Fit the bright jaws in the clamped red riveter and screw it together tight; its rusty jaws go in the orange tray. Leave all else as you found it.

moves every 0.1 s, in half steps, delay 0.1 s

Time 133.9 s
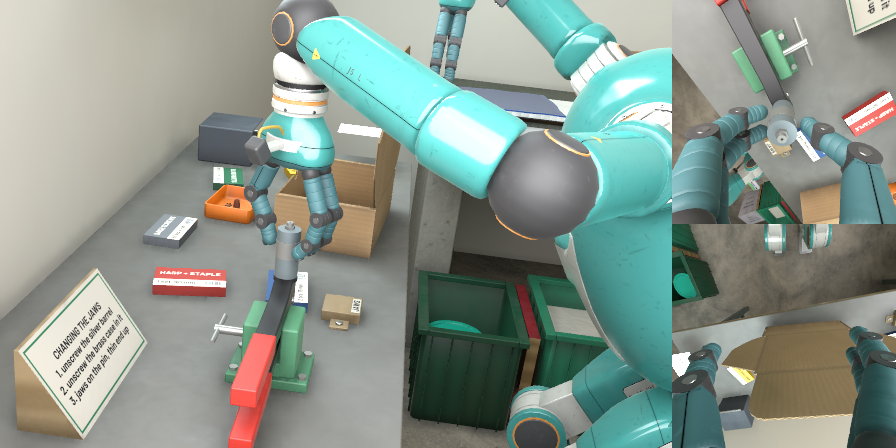C521 R550551571500600501477501403126t500425646i512574647m488574647e574508640 L495587461500600500417500556032t500525646i512476647m488476647e550549415

L499500497500410500500
L499500497500398500500
L501500498500396500500e505492497
L501500498500394500500
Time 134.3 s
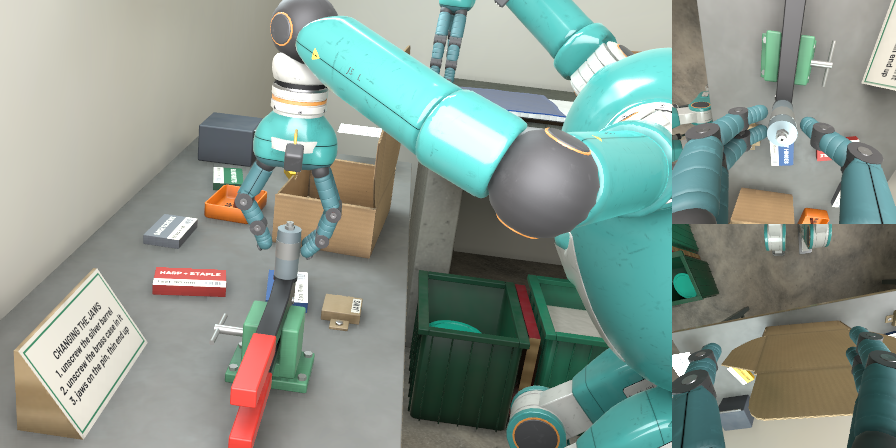C521 R550551571500600501477501403126t500425646i512574647m488574647e574508640 L495587461501600500400501494032t500525646i512476647m488476647e550549415

L501500498500394500500
L501500498500396500500
L501500498500396500500
L502500501500394500500
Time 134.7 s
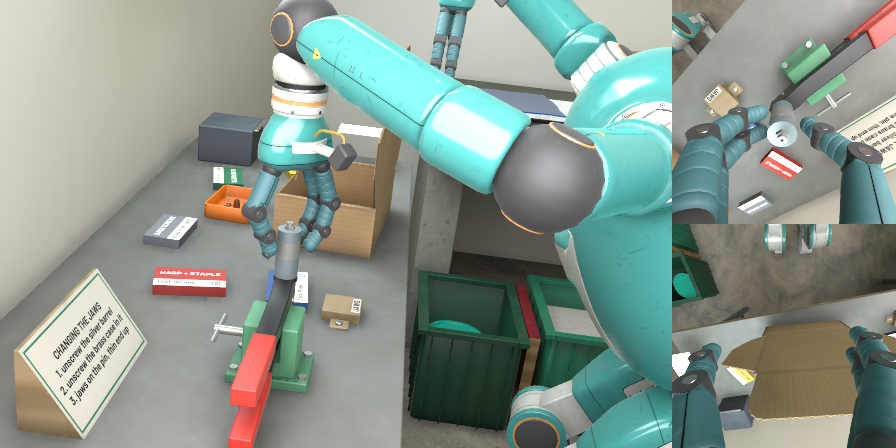C521 R550551571500600501477501403126t500425646i512574647m488574647e574508640 L495587461501600500432500426032t500525646i512476647m488476647e551547414

L502500501500394500500e504486499
L502500501499396502500
L503500499499396502500
L503500499502396501500
